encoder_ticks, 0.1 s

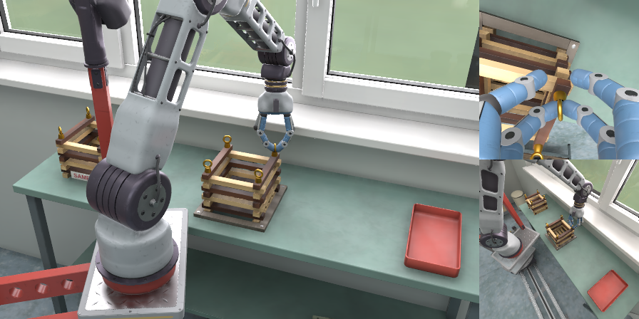R joints -51 27 105 -8 57 61, 646 364 868, -1 -20 -98, 100 -8 0, 23, tips 19 -19 147, 18 20 147, -18 9 146, -18 -5 144. Torso joints 296. Base. Camera 484 -894 1584, 5 86 -52, 100 -5 0
1468,2354,3246,1960,2702,2737,23,19,-19,147,18,20,147,-18,9,146,-18,-5,144,296,0,0,2048

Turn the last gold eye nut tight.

1510,2370,3219,2031,2734,2991,23,19,-19,147,18,19,147,-18,-8,138,-18,3,141,296,0,0,2048
